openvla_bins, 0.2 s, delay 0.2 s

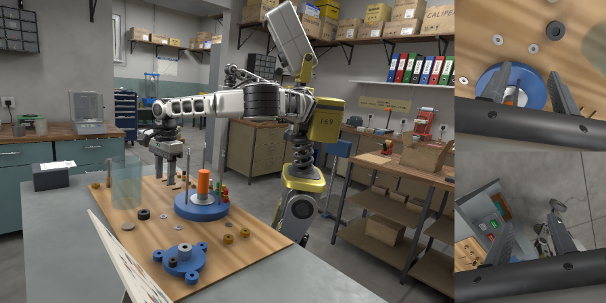R 3 -247 1478, -9 96 26, 88 -5 48, 47. L -191 79 798, -8 96 26, -72 -24 65, 52. Base. Camera 1301, 9 -96 -26

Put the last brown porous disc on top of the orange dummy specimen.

128 128 128 128 128 128 108 103 152 115 128 121 126 120 128 128 128
